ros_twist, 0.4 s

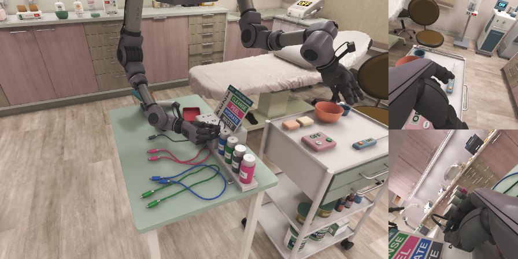R 379 -139 101, 48 88 -1, 88 -48 2, 7, tips 15 34 124, 21 56 125, 5 55 126, -12 43 55, -28 40 51. L 695 177 262, 70 -7 -71, 15 -96 25, 96, tips 15 12 123, 26 -105 124, 5 -106 125, -16 -106 122, -40 -102 103. Base. Camera 947 -662 623, -67 49 -57, 59 81 0

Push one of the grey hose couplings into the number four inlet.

right_twist: {linear: {x: -0.006, y: 0.002, z: -0.013}, angular: {x: 0.00, y: 0.00, z: 0.00}}
right_gripper: {position: 0.000}
right_thumb: {thumb_x: 0.000, thumb_y: 0.000, thumb_z: 0.000}
right_index: {index_x: 0.000, index_y: 0.000, index_z: 0.000}
right_middle: {middle_x: 0.000, middle_y: 0.000, middle_z: 0.000}
right_ring: {ring_x: 0.000, ring_y: 0.000, ring_z: 0.000}
right_little: {little_x: 0.000, little_y: 0.000, little_z: 0.000}
left_twist: {linear: {x: 0.000, y: 0.000, z: 0.000}, angular: {x: 0.00, y: 0.00, z: 0.00}}
left_gripper: {position: 0.096}
left_thumb: {thumb_x: 0.000, thumb_y: 0.000, thumb_z: 0.000}
left_index: {index_x: 0.000, index_y: 0.000, index_z: 0.000}
left_middle: {middle_x: 0.000, middle_y: 0.000, middle_z: 0.000}
left_ring: {ring_x: 0.000, ring_y: 0.000, ring_z: 0.000}
left_little: {little_x: 0.000, little_y: 0.000, little_z: 0.000}
cmd_vel: {linear: {x: 0.000, y: 0.000}, angular: {z: 0.000}}
